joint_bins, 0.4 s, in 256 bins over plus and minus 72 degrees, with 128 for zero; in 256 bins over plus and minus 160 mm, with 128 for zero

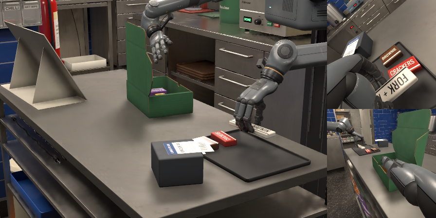R joints 22 73 -31 93 134 -72 -40, 454 -269 958, -47 45 -76, 57 81 12, 28, tips 58 103 74, 33 142 97, 6 153 101, -21 141 102. L joints -21 62 -4 119 29 -54 46, 466 439 904, -1 1 -100, -97 -25 1, 33, tips 18 -20 123, 26 -70 125, 6 -68 125, -14 -66 122. Torso joints 728. Base. Camera 1141 1724 1404, -29 -91 -30, -95 31 -1

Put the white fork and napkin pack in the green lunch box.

128 128 128 128 128 128 128 72 128 128 128 128 128 128 128 128 128 128 128 128 155 127 112 136 128 104 136 47 128 128 128 128 128 128 128 128 128 128 128 128 128 128 128 128
